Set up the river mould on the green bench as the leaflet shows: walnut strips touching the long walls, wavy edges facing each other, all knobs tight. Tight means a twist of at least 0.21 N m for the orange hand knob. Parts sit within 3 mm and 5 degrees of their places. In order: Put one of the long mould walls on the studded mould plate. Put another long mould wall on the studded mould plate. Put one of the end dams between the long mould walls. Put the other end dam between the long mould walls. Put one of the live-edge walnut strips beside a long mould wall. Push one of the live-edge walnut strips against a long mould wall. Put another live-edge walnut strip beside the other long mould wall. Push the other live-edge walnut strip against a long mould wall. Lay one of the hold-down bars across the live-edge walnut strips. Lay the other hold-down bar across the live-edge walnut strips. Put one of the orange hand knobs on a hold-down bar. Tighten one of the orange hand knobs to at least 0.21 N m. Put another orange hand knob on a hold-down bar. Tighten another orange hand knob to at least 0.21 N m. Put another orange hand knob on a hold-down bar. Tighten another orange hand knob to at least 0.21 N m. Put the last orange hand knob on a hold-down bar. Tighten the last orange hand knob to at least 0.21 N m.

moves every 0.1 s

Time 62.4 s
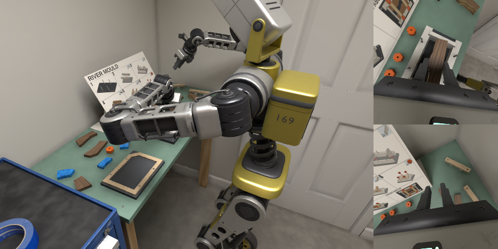C534 R489606546454581537563500578024e585573534 L488632475515584553597499474035e457588377

L509506509501514500500
L505509505501508500500
L502507501
L500503500
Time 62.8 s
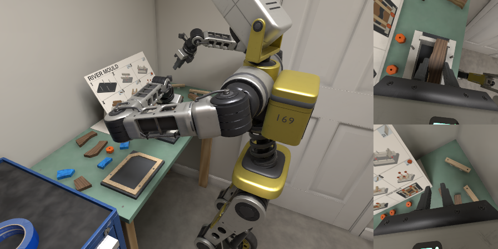C534 R489606546454581537563500578024e585573534 L490635478522583551592499460035e458589380

hold
hold
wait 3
L500501500
L500503499500501500500
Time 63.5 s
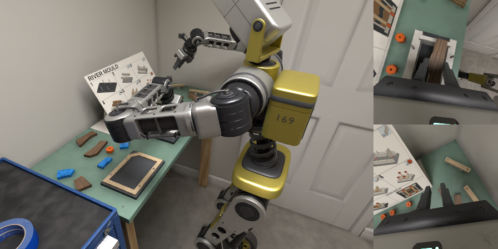C534 R489606546454581537563500578024e585573534 L490635478522583551592500460035e458589380

L501504499
L500504500
L500504500
L500505500
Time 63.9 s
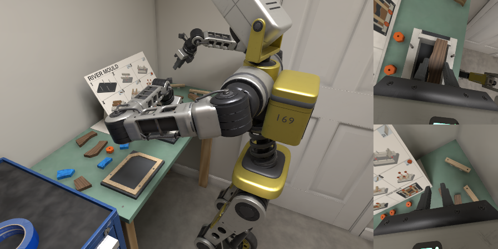C534 R489606546454581537563500578024e585573534 L490637477523583551591500460035e459590380

L500504500
L500504500
L500503500
hold
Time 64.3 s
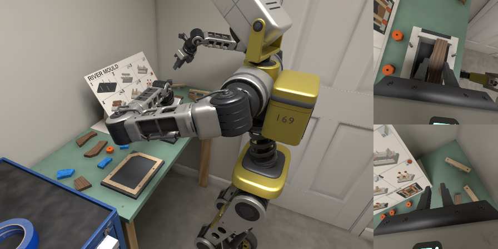C534 R489606546454581537563500578024e585573534 L490639477523583551592500460035e459591380

hold
L500505500
L500511500
L500514500
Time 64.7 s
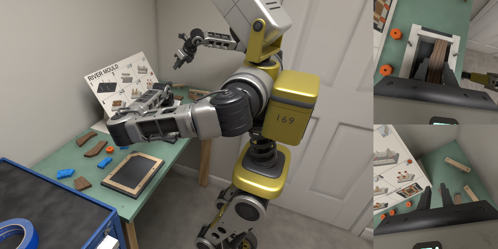C534 R489606546454581537563500578024e585573534 L490642477523583551592500460035e459592380

L500514500
L500512500
L500510499
hold
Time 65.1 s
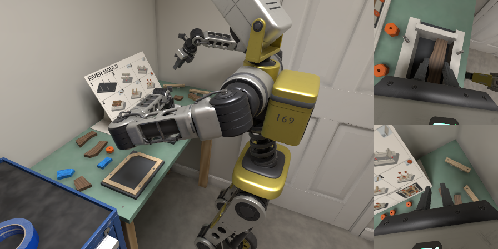C534 R489606546454581537563500578024e585573534 L490647477523583551591500460035e460595380

L500501500
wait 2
L500501500499500500510
L500501500500500500505
hold
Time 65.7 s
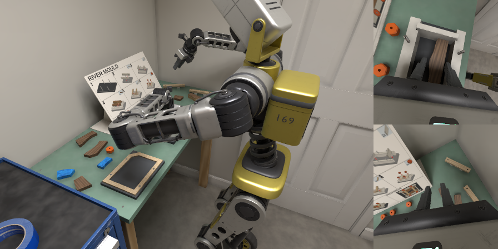C534 R489606546454581537563500578024e585573534 L490647477522583551592500460043e460595380

R500500500
hold
hold
L500488500
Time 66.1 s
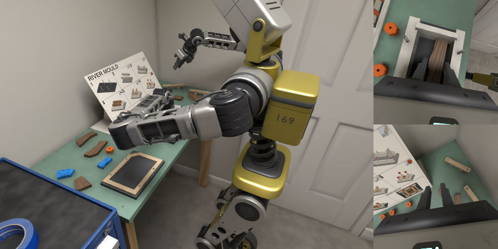C534 R489606546454581537563500578024e585573534 L490647477522583550592500460040e460595380

L500479500
L500481500
L502489499
L511495495
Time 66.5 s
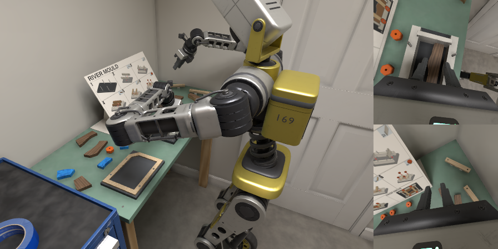C534 R489606546454581537563500578024e585573534 L491640477522583551592500460040e459592380

L518499491499500500540
L514500493500500500540
L505500498500500500540
L501501500500500500514
